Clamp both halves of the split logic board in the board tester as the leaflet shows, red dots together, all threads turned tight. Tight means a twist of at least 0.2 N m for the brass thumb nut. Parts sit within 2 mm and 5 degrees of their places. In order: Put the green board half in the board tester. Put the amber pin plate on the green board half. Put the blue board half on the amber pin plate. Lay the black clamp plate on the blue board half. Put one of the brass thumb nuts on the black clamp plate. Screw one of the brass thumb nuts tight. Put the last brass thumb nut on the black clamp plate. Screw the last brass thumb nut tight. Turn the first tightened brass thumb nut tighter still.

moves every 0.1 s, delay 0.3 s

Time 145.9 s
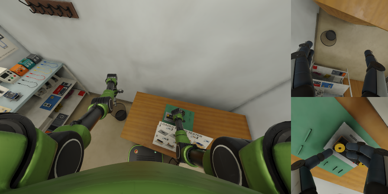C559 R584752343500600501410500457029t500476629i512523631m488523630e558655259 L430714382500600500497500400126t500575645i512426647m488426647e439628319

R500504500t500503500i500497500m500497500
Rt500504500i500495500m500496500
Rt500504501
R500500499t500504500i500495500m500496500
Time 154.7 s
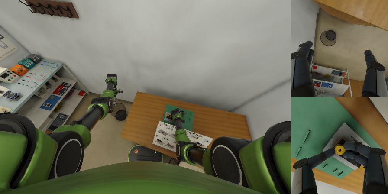C559 R585754343500600500410500457017t500482629i512517631m488515631e559655261 L430714382500600500497500400126t500575645i512426647m488426647e439628319

R500499499500514500500t500507496
R500500498500530500500t500506497m500494497
R500500498500548501500
R500500498500560501500t500503500i500495498m500496498
R500500498499566501500t500500501i500497498m500497498
R500500498499568500500
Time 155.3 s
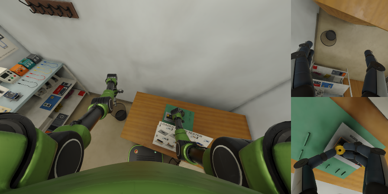C559 R585754343500600501403500477014t500485627i512517631m488515631e559654266 L430714382500600500497500400126t500575645i512426647m488426647e439628319

R500501497499569500500t500500501
R500501497499569500500i500497499m500498499
R499500497499569501500
R499500497499569502500
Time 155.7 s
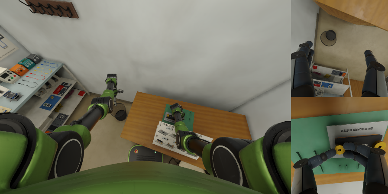C559 R585754343500600501414499551015t500484627i512516630m488515630e561650281 L430714382500600500497500400126t500575645i512426647m488426647e439628319

R498500497499570502500
R498501497499570501500
R498501498500570501500
R498501498500569501500
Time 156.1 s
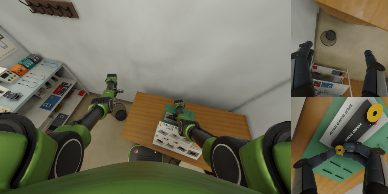C559 R585754343500600501478499597015t500484628i512516631m488515630e567643294 L430714382500600500497500400126t500575645i512426647m488426647e439628318

R498501498501569501500
R498501499501569501500
R498501499501570501500
R498501499501570501500
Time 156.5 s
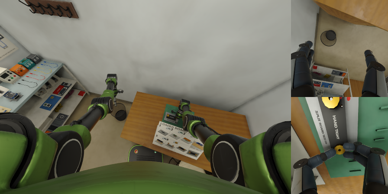C559 R584754343501600500556500583015t500484628i512516631m488515630e573643293 L430714382500600500497500400126t500575645i512426647m488426647e439628318

R498501500501570501500
R498501500501570501500
R498500500501570500500t500500501i500496498m500497498
R499500500501568500500
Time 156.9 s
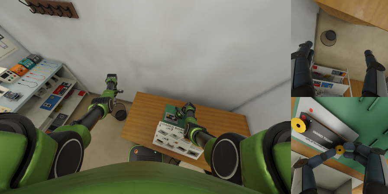C559 R584754343500600500599500516015t500484628i512517631m488516630e571649279 L430714382500600500497500400126t500575645i512426647m488426647e439628319

R499500500501562500500
R499500500501552500500i500497498
R499500500501534500500i500499499m500499499
Rt500499500i500501500m500501500
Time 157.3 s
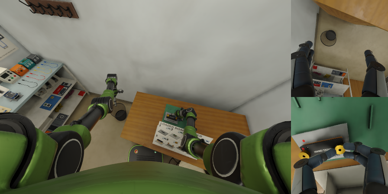C559 R584754343500600499580500440015t500484628i512517631m488516630e564654264 L430714382500600500497500400126t500575645i512426647m488426647e439628319

R500501500t500498500i500502500m500503500
Rt500496500i500503500m500504500
Rt500495500i500505500m500505500
Rt500496500
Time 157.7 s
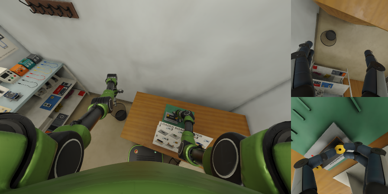C559 R584754343499600500552500414016t500484628i512518631m488516630e562655260 L430714382500600500497500400126t500575645i512426647m488426647e439628319

Rm500503500
Rt500498501i500501500
R500497499500499500500
R500495500500496500500
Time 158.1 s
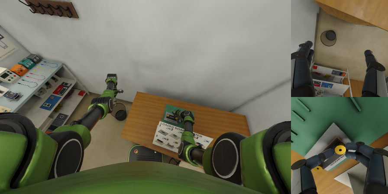C559 R584754343499600500551500414027t500479628i512523631m488521630e562655259 L430714382500600500497500400126t500575645i512426647m488426647e439628318

R500493499500484500500t500499501
R500493499501469500500
R500494499501452500500
R500496499500440500500
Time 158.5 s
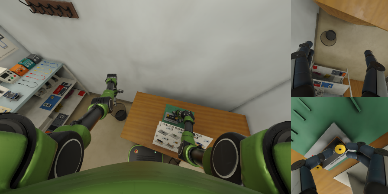C559 R584753343500600500556500417028t500477629i512523631m488522630e562655260 L430714382500600500497500400126t500575645i512426647m488426647e439628319

R500497499500434500500
R500498499500432500500
R500498498500432500500
R500498498499431500500
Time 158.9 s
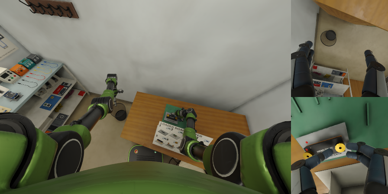C559 R584752343501600501594500466029t500477630i512523631m488522630e567653269 L430714382500600500497500400126t500575645i512426647m488426647e439628319

R500498498499431500500
R500498499499431500500
R500499499499431500500
R500499498499431499500
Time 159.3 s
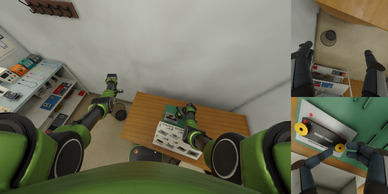C559 R584751342500600502589499545029t500477630i512523631m488522630e571648282 L430714382500600500497500400126t500575645i512426647m488426647e439628318

R500499498499431499500
R500498498499432499500
R501498499500432499500
R500499499500432499500
